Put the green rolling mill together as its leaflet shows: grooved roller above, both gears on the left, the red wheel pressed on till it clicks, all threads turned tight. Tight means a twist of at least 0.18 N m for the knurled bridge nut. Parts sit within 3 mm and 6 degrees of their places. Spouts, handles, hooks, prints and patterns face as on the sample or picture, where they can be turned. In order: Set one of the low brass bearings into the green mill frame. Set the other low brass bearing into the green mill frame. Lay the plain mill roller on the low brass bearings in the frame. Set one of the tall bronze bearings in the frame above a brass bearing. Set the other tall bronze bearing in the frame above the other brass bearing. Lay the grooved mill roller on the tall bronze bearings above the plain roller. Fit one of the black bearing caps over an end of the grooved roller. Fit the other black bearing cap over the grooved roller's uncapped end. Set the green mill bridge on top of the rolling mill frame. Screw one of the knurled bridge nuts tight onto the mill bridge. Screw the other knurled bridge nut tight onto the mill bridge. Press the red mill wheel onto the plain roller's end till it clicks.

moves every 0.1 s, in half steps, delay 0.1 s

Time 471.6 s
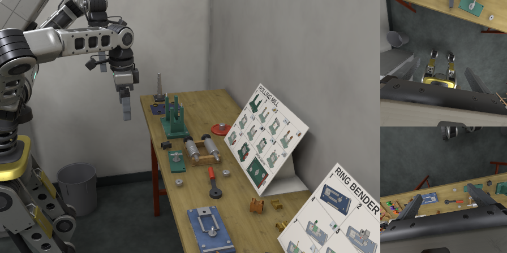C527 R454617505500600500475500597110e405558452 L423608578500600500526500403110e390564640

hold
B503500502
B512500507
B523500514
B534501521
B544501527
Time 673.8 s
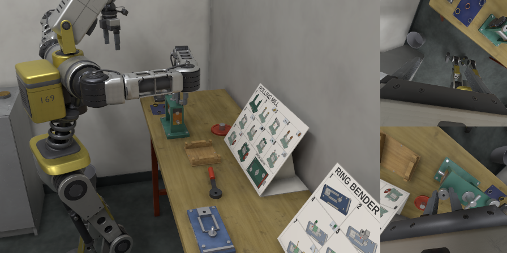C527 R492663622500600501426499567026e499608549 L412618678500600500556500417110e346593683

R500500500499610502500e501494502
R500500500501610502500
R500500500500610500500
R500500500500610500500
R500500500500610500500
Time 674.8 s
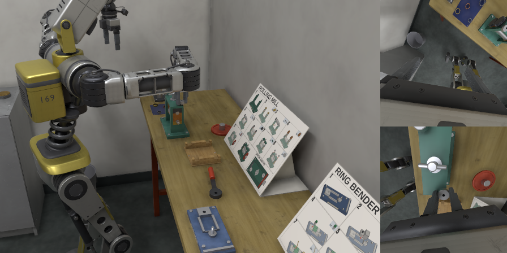C527 R492663622500600501595499532026e499607549 L412618678500600500556500417110e346593683

R499500498501610502500e500492500 Le502500499
R499500498501610502500
R499500498499610502500
R499500498499610502500
R499500498501610502500
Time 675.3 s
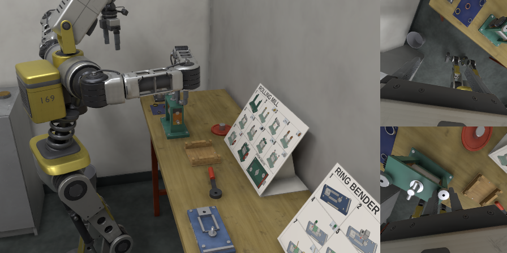C527 R492663622500600501575500434026e499606550 L412618678500600500556500417110e346593683

R499500498501610502500
R499500498501610502500
R499500498501610502500
R499500498501610502500
R500500500501610502500
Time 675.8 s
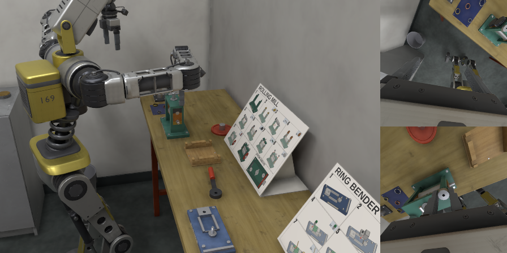C527 R492663622500600501481501402026e499606549 L412618678500600500556500417110e346593683

R500500500499610502500
R500500500499610502500
R500500500500602500510
R500500500500564500509
hold
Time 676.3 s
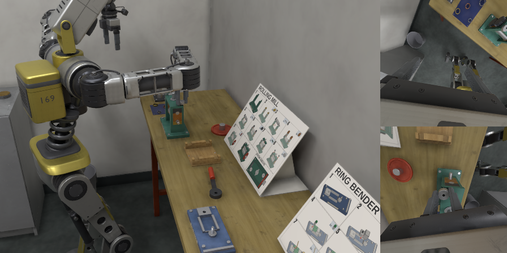C527 R492663622500600501408501460036e499606549 L412618678500600500556500417110e346593683

hold
R498500501500492500500
R498500501500454500500
R500500500500412500500
R500500500500392500500
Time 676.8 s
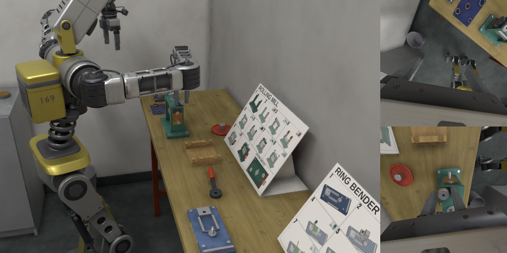C527 R492663622500600501418501443035e499606549 L412618678500600500556500417110e346593683

R500500500500390500500
R500500500499390498500
R500500500499390498500
R500500500500390500500
R500500500502390499500
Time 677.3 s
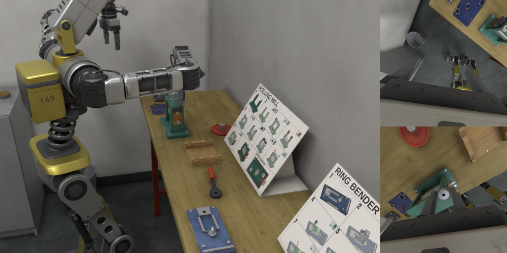C527 R492663622500600500508500400035e499607550 L412618678500600500556500417110e346593683

R500500500502390499500
R500500500499390498500
R502500499499390498500
R500500500500390500500
R500500500500390500500
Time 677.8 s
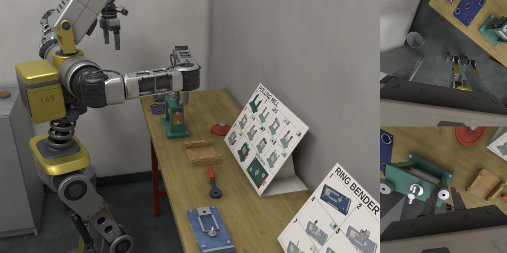C527 R492663622500600500590500457035e499607550 L412618678500600500556500417110e346593683

R500500500502390499500
R500500500502390499500
R500500500500390500500
R500500500499390498500
R500500500500390500500
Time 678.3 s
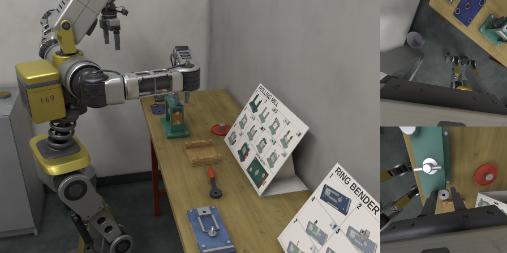C527 R492663622500600501582500557035e499607550 L412618678500600500556500417110e346593683

R500500500500390500500
R500500500500390500500
R500500500500390500500
R500500500502390499500
R500500500501390498500
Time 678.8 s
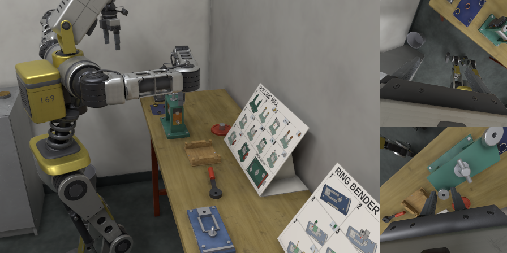C527 R492663622499600501492499600035e499608549 L412618678500600500556500417110e346593683

R500500500499390498500
R500500500500390500500
R500500500500390500500
R500500500499390498500
R500500500499398498500
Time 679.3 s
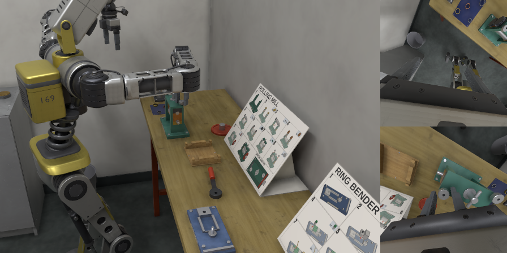C527 R492663622500600501410499543035e499608550 L412618678500600500556500417110e346593683

R500500500500436500500
hold
R500500500500496500500
hold
hold
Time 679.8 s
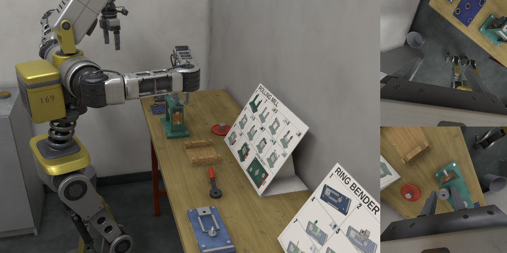C527 R492663622500600501400500505035e499608550 L412618678500600500556500417110e346593683

R500500500500504500486
R500500500500512500500
R500500500500550500500e502494499
R500500500500590500500
R500500500501606502493
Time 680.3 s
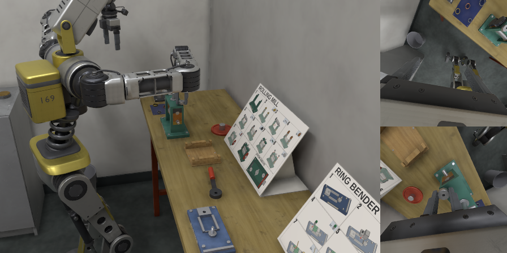C527 R492663622500600501405500532026e499607550 L412618678500600500556500417110e346593683

R500500500501608502504
R500500500501610502500
R500500500501610502500
R500500500501610502500
R500500500500610500500
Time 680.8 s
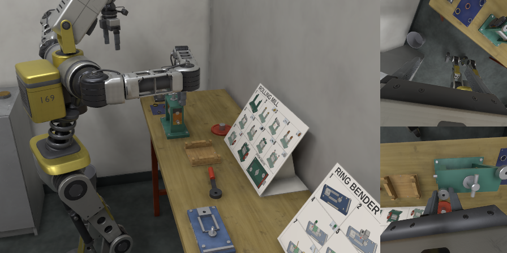C527 R492663622500600501479499598026e499607550 L412618678500600500556500417110e346593683

R500500500500610500500
R500500500500610500500
R500500500501610502500e500494500 Le500502500
R500500500501610502500
R500500500500610500500
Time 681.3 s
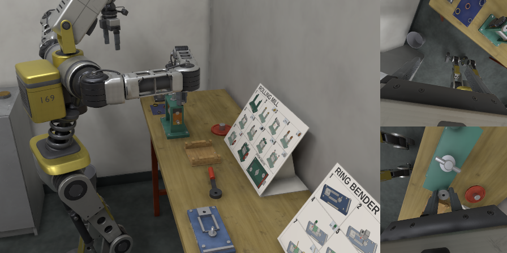C527 R492663622500600501574499567026e499607549 L412618678500600500556500417110e346593683

R499500498498610501500
R499500498499610502500
R499500498501610502500
R500500500501610502500
R500500500499608502500
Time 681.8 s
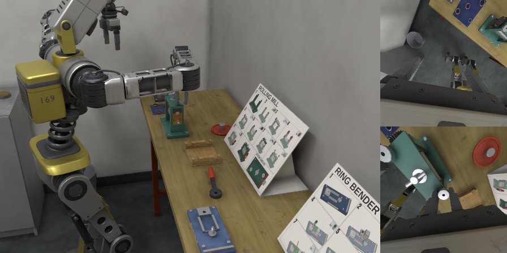C527 R492664622500600501595500470026e499607549 L412618678500600500556500417110e346593683

R500500500499610502500
R499500498501610502500
R499500498500610500500
R500500500500610500500
R500500500501610502500
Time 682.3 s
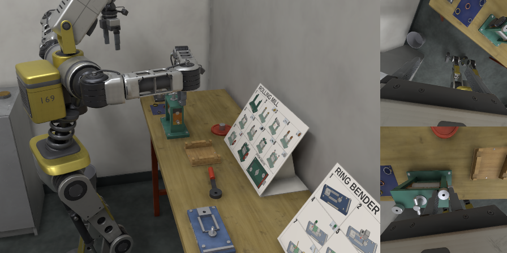C527 R492664622500600501522501403026e499607550 L412618678500600500556500417110e346593683

R500500500501610502500
R500500500501610502500e500492500
R500500500500610500500
R500500500498610501500
R500500500501602502510
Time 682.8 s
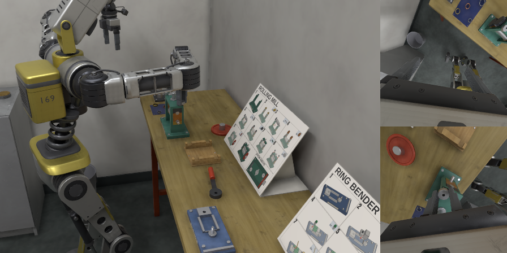C527 R492664622500600501428501431026e499605550 L412618678500600500556500417110e346593683

R500500500501566502508
R500500500500476500500
hold
hold
hold
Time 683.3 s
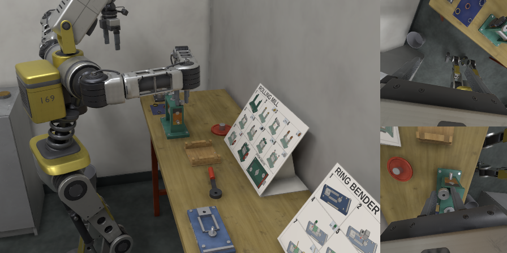C527 R492664622500600501417500445034e499606550 L412618678500600500556500417110e346593683

hold
R500500500500492500500
R500500500500484500487
hold
hold
